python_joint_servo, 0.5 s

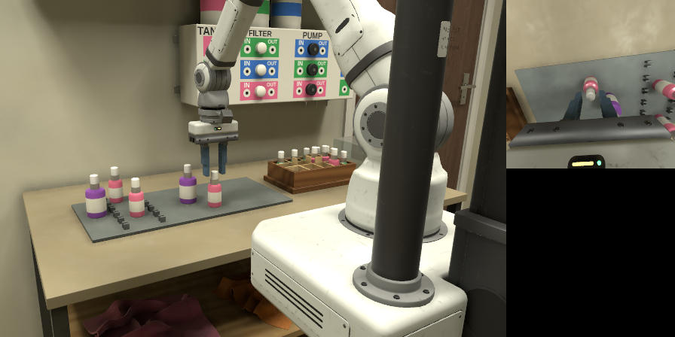R joints -9 32 112 -1 36 11, 544 79 101, -1 -1 -100, 1 100 -1, 32. Torso joints 496. Base. Camera -368 515 382, 83 -50 -26, -51 -86 2
arm.servo_j([-0.165, 0.564, 1.957, -0.011, 0.626, 0.185])
arm.gripper.move(0.032)
torso.move(0.496)
base.move(0.000, 0.000, 0.000)

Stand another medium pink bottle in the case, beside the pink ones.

arm.servo_j([-0.163, 0.577, 1.965, 0.000, 0.599, 0.174])
arm.gripper.move(0.000)
